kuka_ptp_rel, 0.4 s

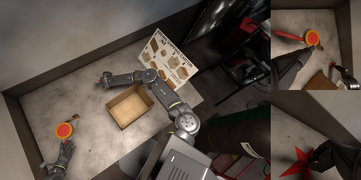R joints 67 34 -97 63 39 -64 100, 627 -311 803, 0 0 -100, 65 -76 0, 20, tips 13 22 105, 18 54 106, 3 56 105, -11 56 102, -23 57 91. L joints 18 49 -27 107 87 -54 104, 497 138 966, 10 -99 -3, -44 -7 90, 25, tips 47 -87 63, 22 -121 81, 4 -129 86, -15 -122 82, -34 -103 72. Torso joints 762. Base. Camera 263 -6 1821, 12 -33 -94, -83 -55 8

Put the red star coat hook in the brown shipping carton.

R: GRIP(5.2)
R: SET_thumb({thumb_x 0.1, thumb_y 4.3, thumb_z 0.0})
R: SET_index({index_x 0.0, index_y -7.2, index_z 0.1})
R: SET_middle({middle_x 0.0, middle_y -6.1, middle_z 0.1})
R: SET_ring({ring_x 0.0, ring_y -7.1, ring_z 0.1})
R: SET_little({little_x -0.3, little_y 1.0, little_z 0.1})
L: GRIP(25.2)
